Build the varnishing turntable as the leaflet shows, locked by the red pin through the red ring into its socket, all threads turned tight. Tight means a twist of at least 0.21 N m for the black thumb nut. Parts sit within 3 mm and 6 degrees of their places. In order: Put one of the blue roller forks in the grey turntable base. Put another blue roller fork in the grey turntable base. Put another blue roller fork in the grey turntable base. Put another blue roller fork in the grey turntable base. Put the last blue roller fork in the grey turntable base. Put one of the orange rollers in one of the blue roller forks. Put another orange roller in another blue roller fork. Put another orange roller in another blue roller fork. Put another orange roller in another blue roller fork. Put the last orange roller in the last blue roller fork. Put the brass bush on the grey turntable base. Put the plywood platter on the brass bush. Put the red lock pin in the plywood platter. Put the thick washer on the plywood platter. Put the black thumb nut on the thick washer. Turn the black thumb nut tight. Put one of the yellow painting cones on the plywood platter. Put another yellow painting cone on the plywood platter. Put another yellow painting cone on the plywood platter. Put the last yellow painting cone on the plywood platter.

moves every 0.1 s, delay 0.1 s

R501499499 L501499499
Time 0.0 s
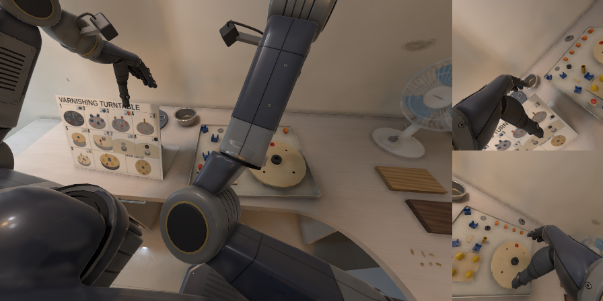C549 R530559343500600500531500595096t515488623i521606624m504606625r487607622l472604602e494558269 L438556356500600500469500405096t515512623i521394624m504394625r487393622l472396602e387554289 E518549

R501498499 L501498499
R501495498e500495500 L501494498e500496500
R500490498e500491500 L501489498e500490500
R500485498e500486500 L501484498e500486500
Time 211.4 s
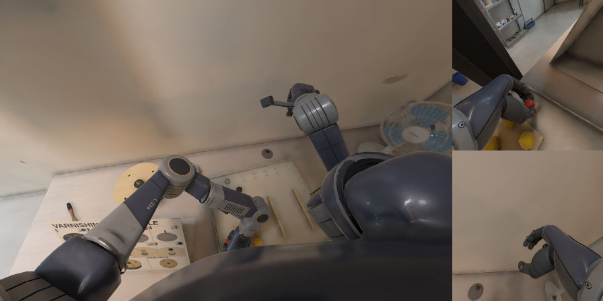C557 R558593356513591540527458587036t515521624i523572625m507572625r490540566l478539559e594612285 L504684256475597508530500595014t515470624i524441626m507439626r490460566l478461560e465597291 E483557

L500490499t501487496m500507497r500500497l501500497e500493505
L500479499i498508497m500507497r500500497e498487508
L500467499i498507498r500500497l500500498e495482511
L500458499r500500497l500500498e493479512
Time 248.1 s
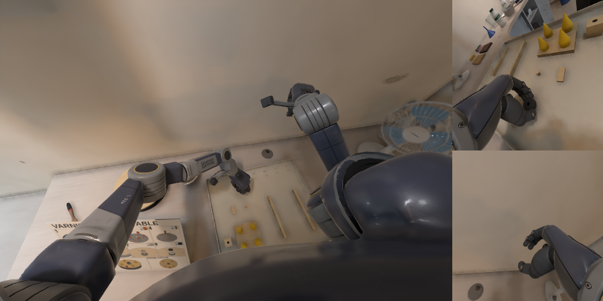C557 R558593356513591540527458587036t515521624i523572625m507572625r490540566l478539559e594612285 L517690315500600501415499553023t514475624i524437626m506435625r490460562l479461556e441601290 E483557

L456487500501488502500t503482495i498510497m500508497r500500497l500500498e447493494
L448486500501485502500t503484496m500507498r500499497l500500498e442491488
L443486500500483502500t503482495m500508497l500500498e442489482
L440486500500482503500t502480495i498512497m500509497r500499498l500499498e445487478
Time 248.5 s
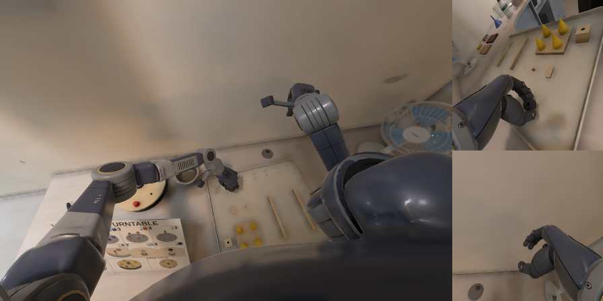C557 R558593356513591540527458587036t515521624i523572625m507572625r490540566l478539559e594612285 L497684315497600502406497534024t515475624i524437626m506435625r490459558l479460553e416597285 E483557

L439487500500482503500t502479494i498512496e449486474
L438487500500482503500m500510497r499499499l500499499e453485471
L438487501500482503500r499499499l500499499e459484470
L438488501500482503500e464483469
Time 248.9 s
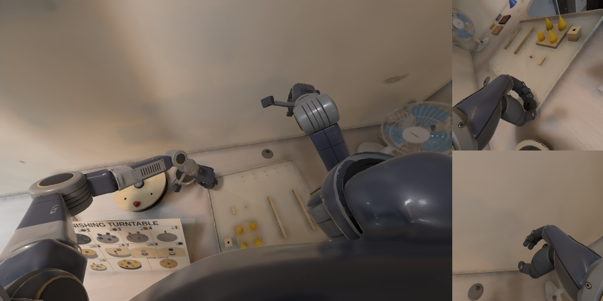C557 R558593356513591540527458587036t515521624i523572625m507572625r490540566l478539559e594612285 L470678316493600501401493507023t515475624i524437626m506435625r490458557l478459551e395591272 E483557

L438488501499482504500
L439488501499482504500
L439488501499482503500e478485470
L439489501499482503500t503482495i498510497m500508497r500499499e481485471
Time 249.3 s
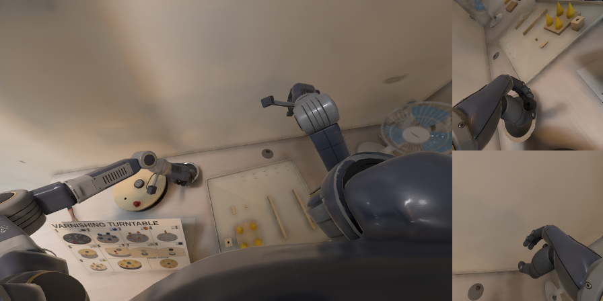C557 R558593356513591540527458587036t515521624i523572625m507572625r490540566l478539559e594612285 L440673317488599497404488477023t515475624i524437626m506435626r490458556l478458551e383584258 E483557

L438489502499482503500t503485496i498509497m500507497e485487473
L439489502499482503500e488488475
L440490502499482503500t502484496e491490479
L442492502498483503500m500506498e494493484
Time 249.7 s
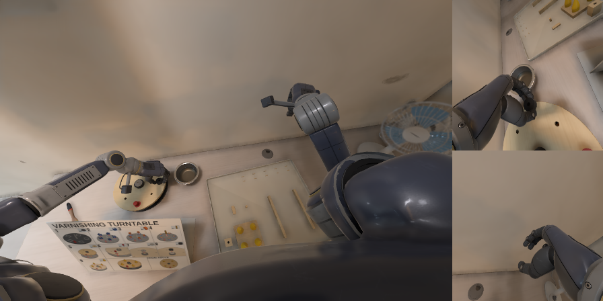C557 R558593356513591540527458587036t515521624i523572625m507572625r490540566l478539559e594612285 L417669317485599493412484455024t516476624i524437626m506436625r490457556l478458551e377579246 E483557

L450494501498486503500e496494489
L460496501499488502500e497494493
L475502500499492501500e500501497
L488507499500496501500e501504501
